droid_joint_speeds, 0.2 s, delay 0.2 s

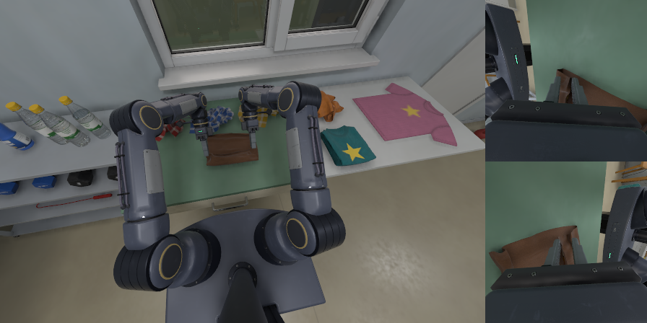R joints -5 65 1 60 -12 99 -74, 473 -141 799, -67 1 -74, -74 0 67, 22. L joints -9 68 4 59 -10 99 -68, 468 81 801, -67 0 -74, 74 0 -67, 21. Torso joints 435. Base. Head -10 60. Camera 40 -12 1432, 49 -9 -87, -18 -98 0

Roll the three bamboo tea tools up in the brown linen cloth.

[-0.01, -0.03, 0.00, 0.02, -0.01, -0.03, 0.01, 0.73, 0.00, 0.00, 0.00, -0.03, 0.00, 0.03, -0.01, 0.73, 0.000, 0.000, 0.000, 0.00, 0.00, 0.00]
